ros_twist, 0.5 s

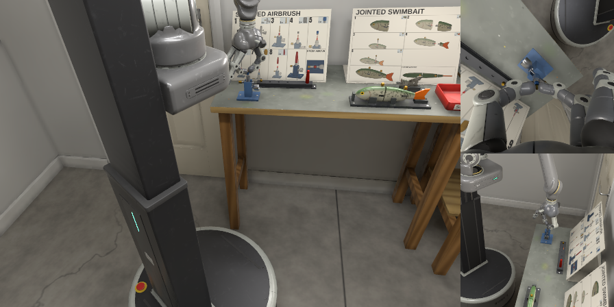R 510 210 929, -3 1 -100, -97 22 4, 3, tips 0 -15 157, 30 110 168, 0 12 159, -30 110 168. Base. Camera -343 -645 1471, 51 60 -62, 73 -68 -7

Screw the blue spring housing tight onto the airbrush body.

twist: {linear: {x: 0.000, y: 0.000, z: 0.000}, angular: {x: 0.00, y: 0.00, z: 0.00}}
gripper: {position: 0.013}
thumb: {thumb_x: 0.000, thumb_y: -0.017, thumb_z: 0.002}
index: {index_x: 0.000, index_y: 0.000, index_z: 0.000}
middle: {middle_x: 0.000, middle_y: 0.017, middle_z: 0.003}
ring: {ring_x: 0.000, ring_y: 0.000, ring_z: 0.000}
cmd_vel: {linear: {x: 0.000, y: 0.000}, angular: {z: 0.000}}
